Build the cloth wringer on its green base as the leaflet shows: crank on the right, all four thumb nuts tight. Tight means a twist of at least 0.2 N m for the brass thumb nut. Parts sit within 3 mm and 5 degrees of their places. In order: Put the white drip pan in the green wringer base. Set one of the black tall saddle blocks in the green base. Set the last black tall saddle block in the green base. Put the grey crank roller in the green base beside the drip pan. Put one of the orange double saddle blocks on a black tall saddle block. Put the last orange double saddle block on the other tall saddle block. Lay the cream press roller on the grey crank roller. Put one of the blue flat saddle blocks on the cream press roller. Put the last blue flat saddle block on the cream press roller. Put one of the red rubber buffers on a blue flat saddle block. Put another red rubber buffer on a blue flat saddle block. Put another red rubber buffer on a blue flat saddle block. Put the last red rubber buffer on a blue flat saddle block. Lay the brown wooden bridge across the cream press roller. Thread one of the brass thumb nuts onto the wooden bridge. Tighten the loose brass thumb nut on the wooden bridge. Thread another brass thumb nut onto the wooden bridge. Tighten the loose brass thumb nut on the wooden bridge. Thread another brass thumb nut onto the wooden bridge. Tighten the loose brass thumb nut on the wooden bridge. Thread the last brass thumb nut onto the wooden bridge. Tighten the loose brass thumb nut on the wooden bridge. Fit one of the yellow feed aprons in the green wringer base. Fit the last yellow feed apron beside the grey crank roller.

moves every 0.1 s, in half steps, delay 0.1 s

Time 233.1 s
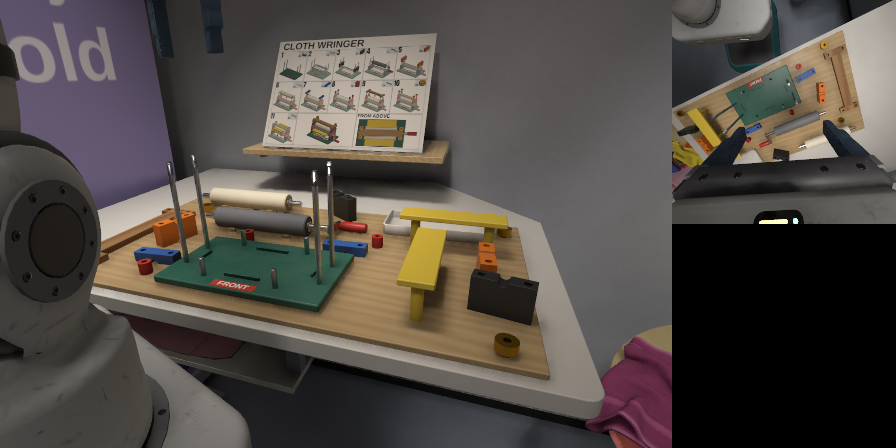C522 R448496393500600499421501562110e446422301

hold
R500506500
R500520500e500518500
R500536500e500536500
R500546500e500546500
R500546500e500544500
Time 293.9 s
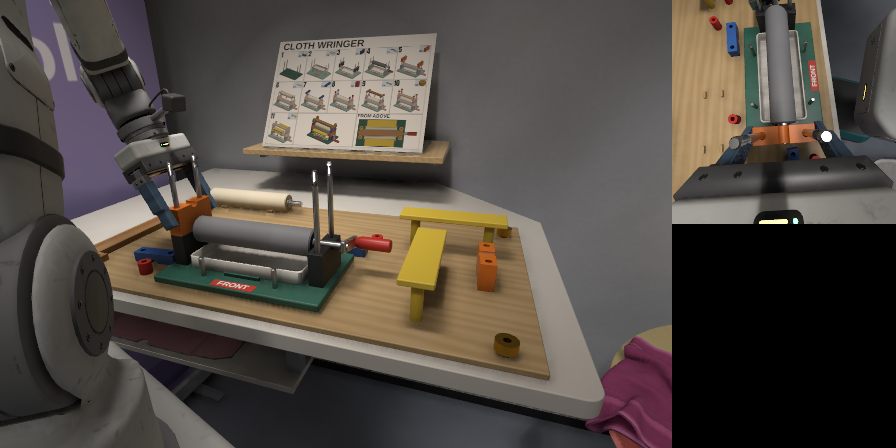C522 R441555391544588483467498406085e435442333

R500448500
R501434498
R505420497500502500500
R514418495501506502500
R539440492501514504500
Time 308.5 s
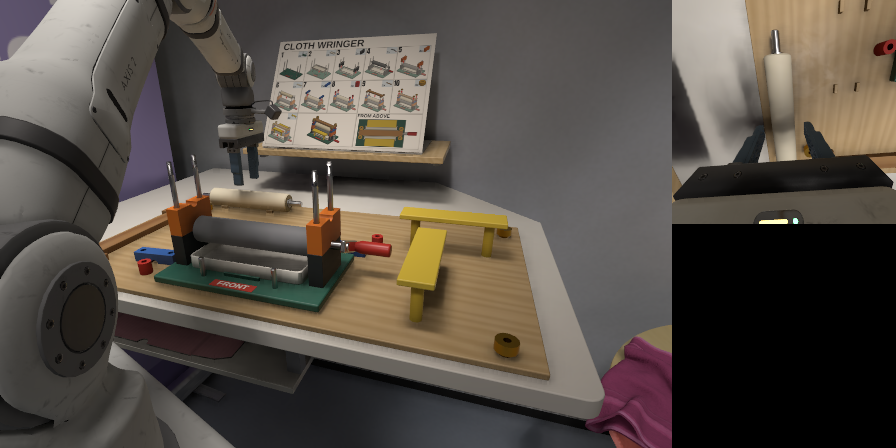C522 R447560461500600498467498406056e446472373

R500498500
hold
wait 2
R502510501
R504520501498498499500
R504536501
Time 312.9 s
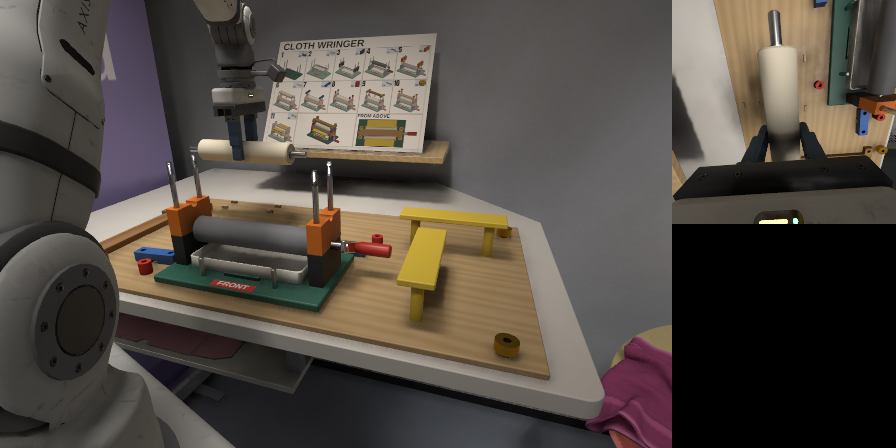C522 R454540434500600498468498405042e449451350

R528454379
R527452381
R529452382500502500500
R529454383
R527460389
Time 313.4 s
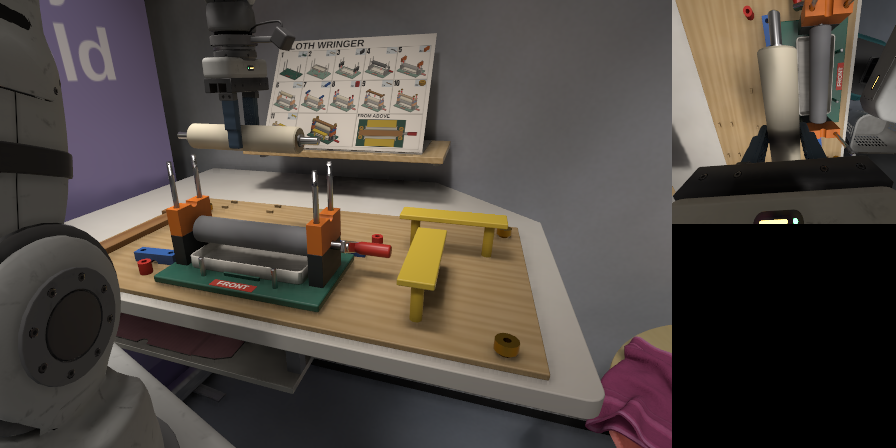C522 R461529403500600499467499406042e449438321

R522468402
R519496422
R515528444
R508566471
R503588488
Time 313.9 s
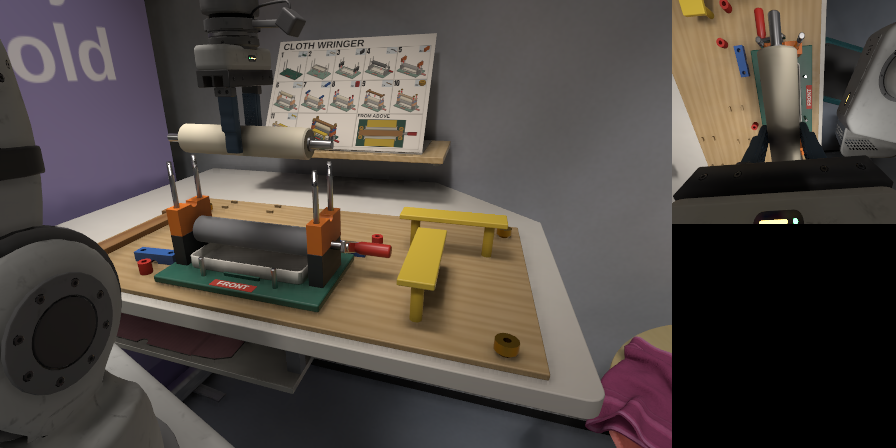C522 R466529383499600499467499406042e447434299

R501586498
R502570501
R500552500
R500538500
R500524500
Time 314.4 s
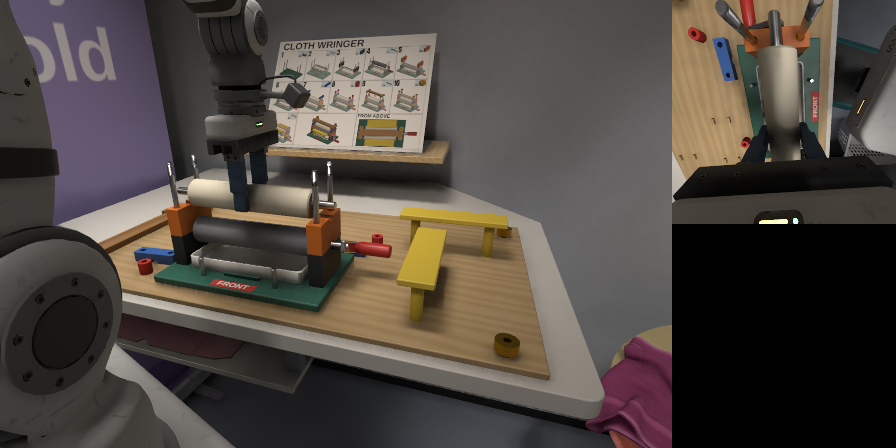C522 R466549382500600498467498406042e449435308

R500514500
R500506500
hold
hold
hold
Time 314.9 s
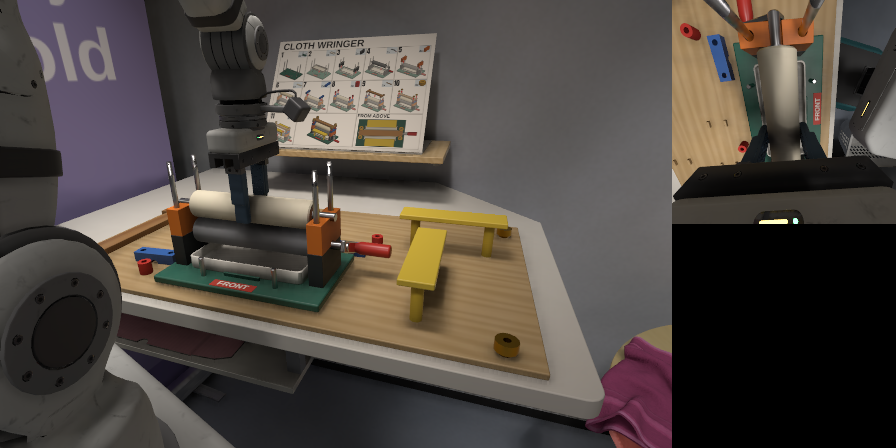C522 R467552382500600498467498406042e450436311

hold
R500500500500500500514
R500500500500500500509
hold
hold
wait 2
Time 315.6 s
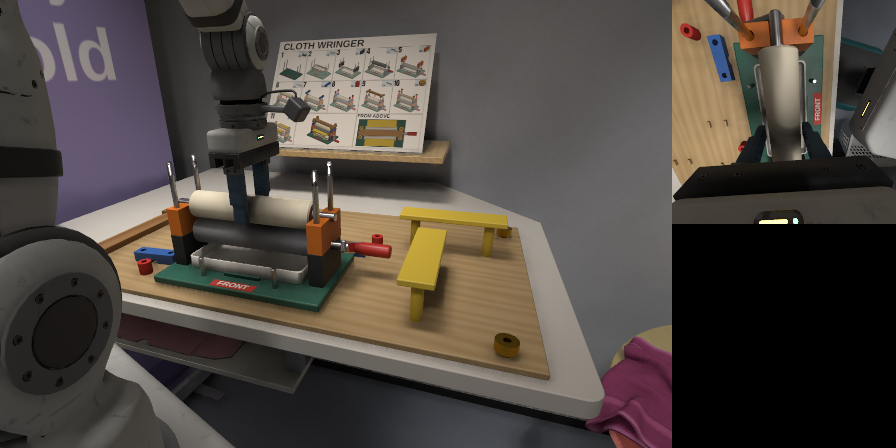C522 R467552382500600498467498406051e450436311

R500494500
R500482500
R498462499
R499446498
R502438499500502500539
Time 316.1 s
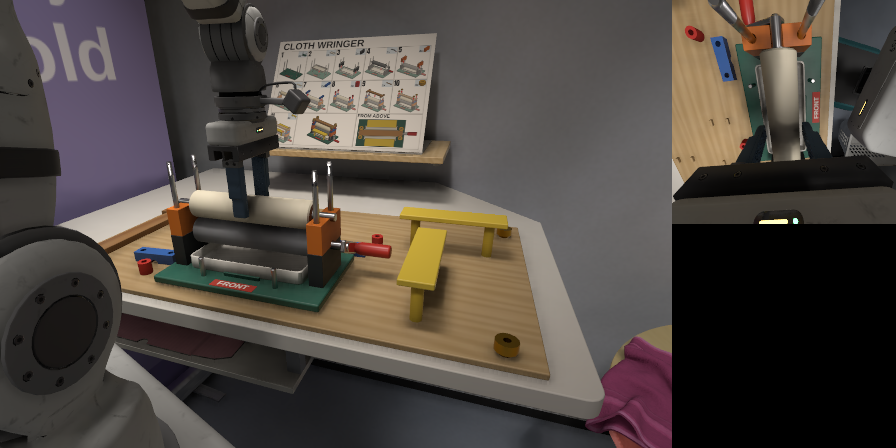C522 R467550382500600498467498406051e449435309

R506442502500504500500
R513460507499514498500
R524484512496528493500
R537506516493544488500
R548514521491556485500
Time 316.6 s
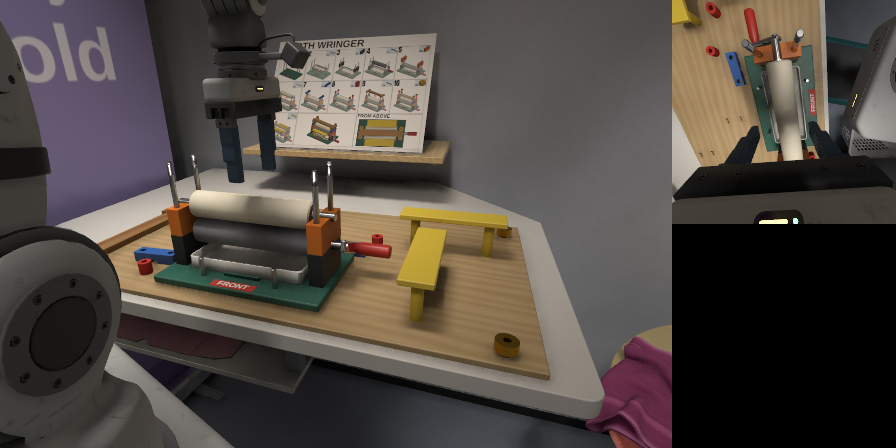C522 R469536383502600497457498410075e448435304

R554516523489562487500
R554518523487564486500
R552518522487564488500
R550516522486564490500
R550516522484564492500
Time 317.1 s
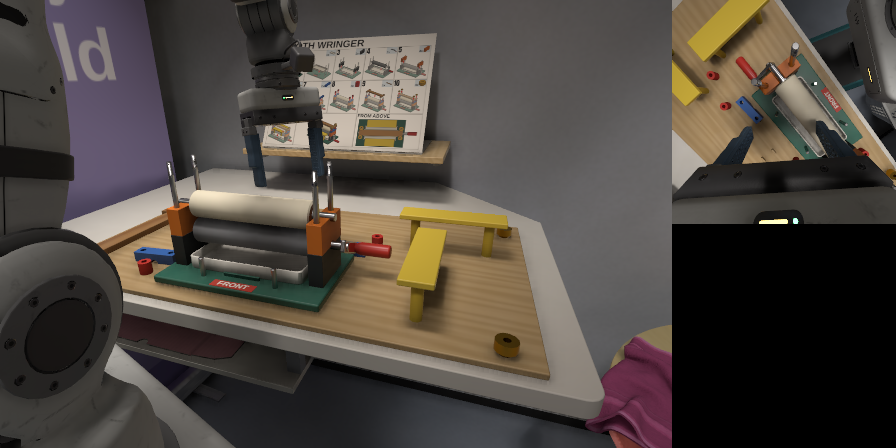C522 R482541389509598483416499445090e454438320

R550518522481564493500
R548520521483564495500
R546524522482564499500
R542538521484558500500
R535560517485546500500
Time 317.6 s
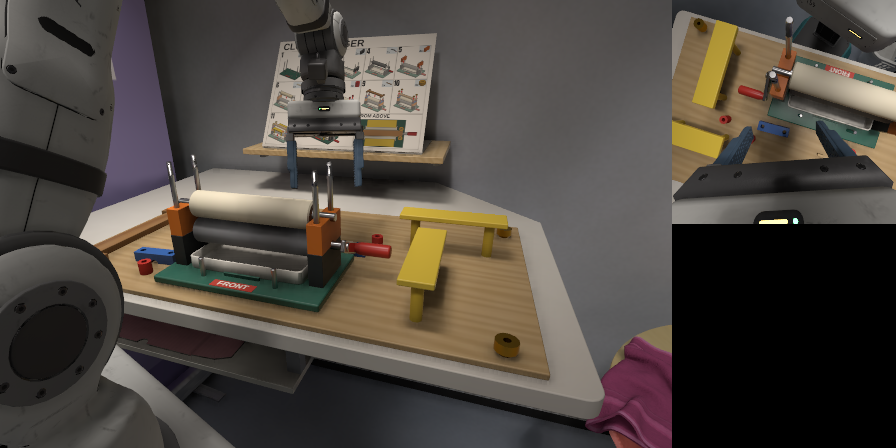C522 R495546394498594465400499502090e464446339

R524570511491532502500
R513568507496518501500
R505556503498508499500
R499538502
R500520500
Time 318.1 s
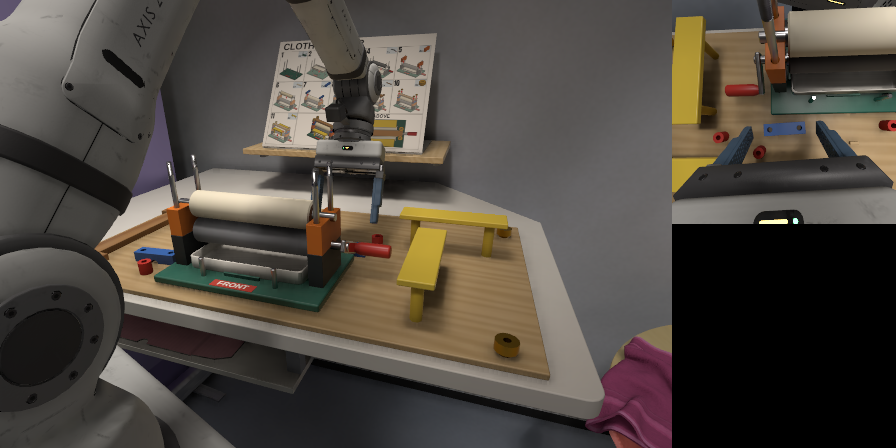C522 R501562397488590459404500528090e474457352

hold
hold
hold
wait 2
R501510498501500502500
R501522498
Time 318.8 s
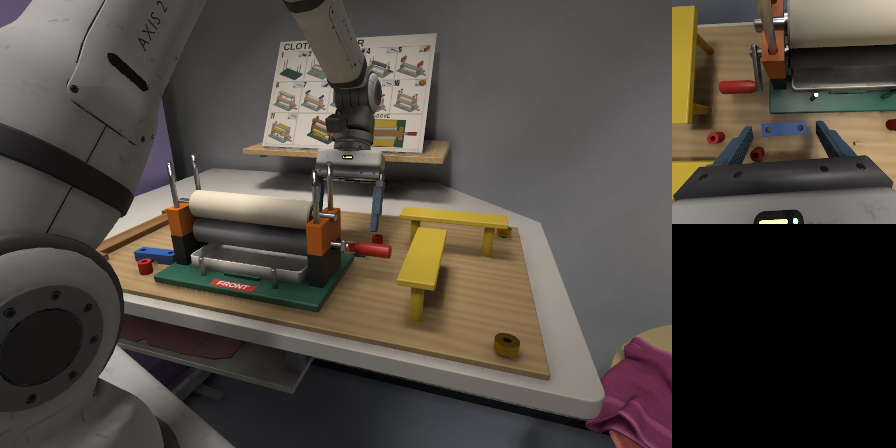C522 R501564398488591459404500528090e474458353

R501532498
R501536498
R501532498
R500522500
hold
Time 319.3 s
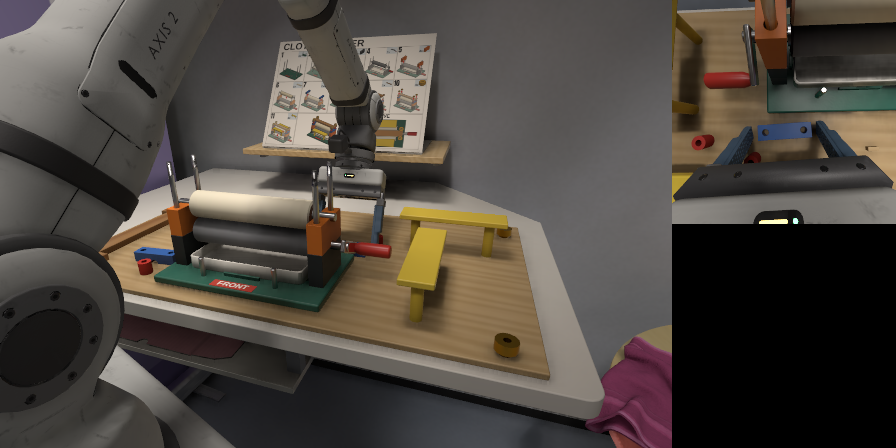C522 R501573397487591460404498528090e476460355

R500502500
R500500500499500502475
hold
hold
hold
